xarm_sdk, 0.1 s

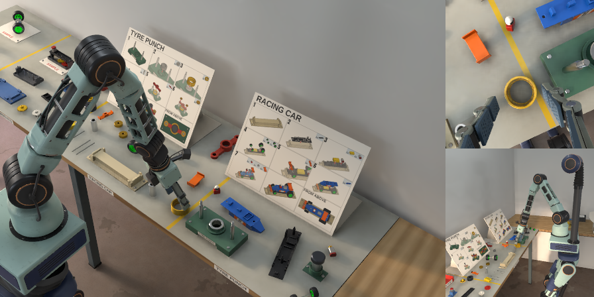R 428 -127 66, 28 -7 -96, -25 -97 -1, 73. Base. Camera -517 -988 1414, 60 44 -67, 60 -80 2
arm.set_servo_cartesian([428.3, -126.9, 65.6, -179.7, -17.0, -14.7])
arm.set_gripper_position(448)
base.move(0.0, 0.0, 0.0)

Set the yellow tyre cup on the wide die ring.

arm.set_servo_cartesian([430.9, -128.6, 53.6, -179.7, -17.1, -14.8])
base.move(0.0, -0.1, 0.0)
